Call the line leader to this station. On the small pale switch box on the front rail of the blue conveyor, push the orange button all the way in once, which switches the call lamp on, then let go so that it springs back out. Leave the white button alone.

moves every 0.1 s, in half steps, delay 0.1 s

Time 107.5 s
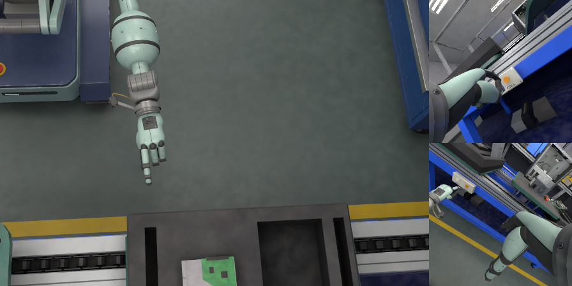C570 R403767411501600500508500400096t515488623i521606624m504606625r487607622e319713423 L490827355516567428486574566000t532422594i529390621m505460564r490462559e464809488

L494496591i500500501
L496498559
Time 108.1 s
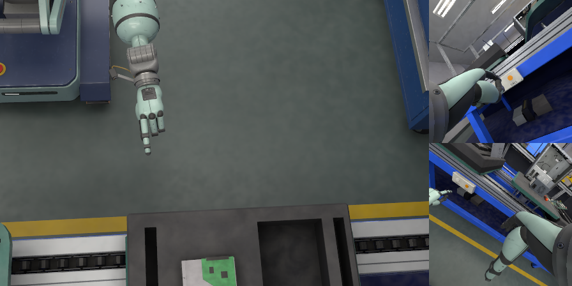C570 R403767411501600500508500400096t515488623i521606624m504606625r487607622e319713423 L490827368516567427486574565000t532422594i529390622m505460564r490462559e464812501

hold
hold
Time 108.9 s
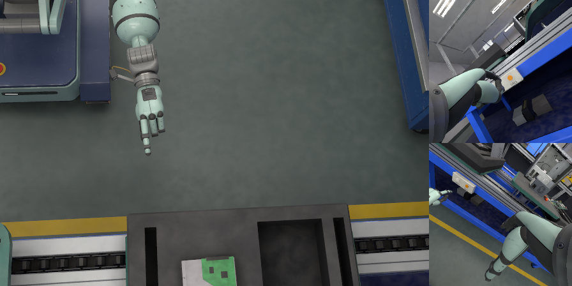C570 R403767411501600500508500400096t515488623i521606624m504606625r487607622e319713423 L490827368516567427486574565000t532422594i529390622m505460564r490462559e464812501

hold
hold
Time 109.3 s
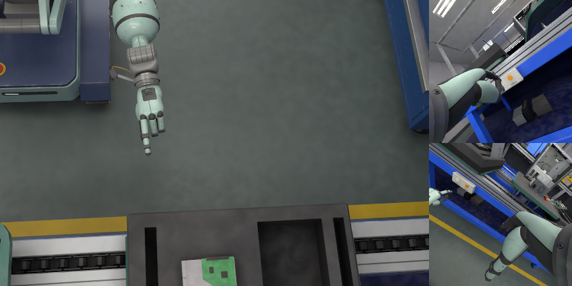C570 R403767411501600500508500400096t515488623i521606624m504606625r487607622e319713423 L490827368516567427486574565000t532422594i529390622m505460564r490462559e464812501

L499498502
hold
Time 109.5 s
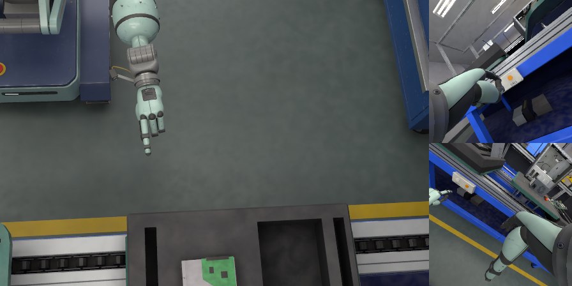C570 R403767411501600500508500400096t515488623i521606624m504606625r487607622e319713423 L490827368516567427486574565000t532422594i529390622m505460564r490462559e464812501

hold
hold
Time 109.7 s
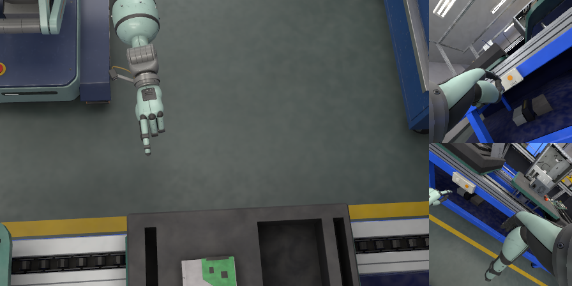C570 R403767411501600500508500400096t515488623i521606624m504606625r487607622e319713423 L490827368516567427486574565000t532422594i529390622m505460564r490462559e464812501

hold
hold
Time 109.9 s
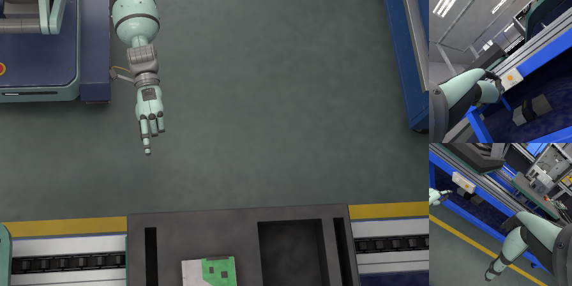C570 R403767411501600500508500400096t515488623i521606624m504606625r487607622e319713423 L490827368516567427486574565000t532422594i529390622m505460564r490462559e464812501

done
